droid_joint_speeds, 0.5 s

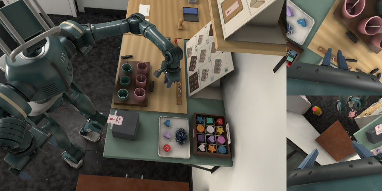R joints -8 131 34 99 -45 101 -151, 356 -322 317, 0 0 -100, 0 100 0, 110. L joints 100 43 -90 75 -84 99 -98, 546 286 130, 0 0 -100, -76 65 0, 19. Torso joints 371. Base. Camera 719 -362 1031, -23 49 -84, 88 48 4

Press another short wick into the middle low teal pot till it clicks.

[0.00, 0.00, 0.00, 0.00, 0.00, 0.00, 0.00, 0.00, -0.12, -0.32, -0.04, -0.90, -0.10, -0.10, -0.59, 0.83, 0.000, 0.000, 0.000, 0.000]
